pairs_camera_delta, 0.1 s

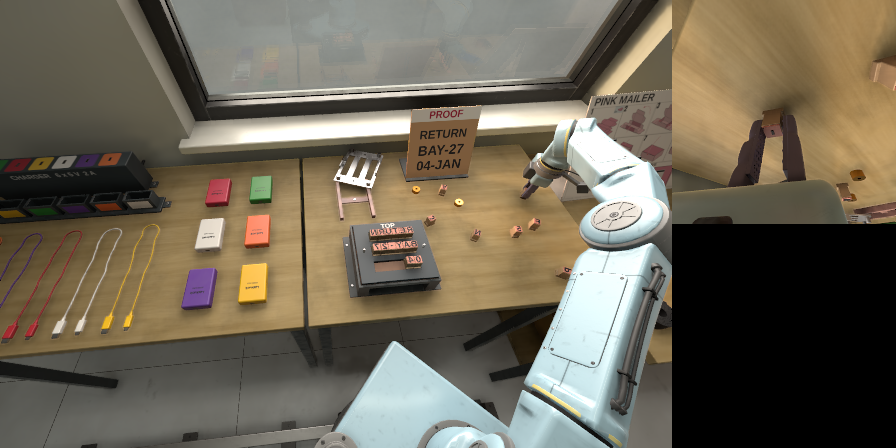R 556 -90 796, 0 57 82, -43 74 -51, 20. Base. Camera 629, 0 -57 -82

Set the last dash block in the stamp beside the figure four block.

position x=+1 y=-1 z=+2 rotation rx=+0.1 ry=+0.0 rz=+0.0 grip=-5 | base forward=+0 left=+0 turn_left=+0.0
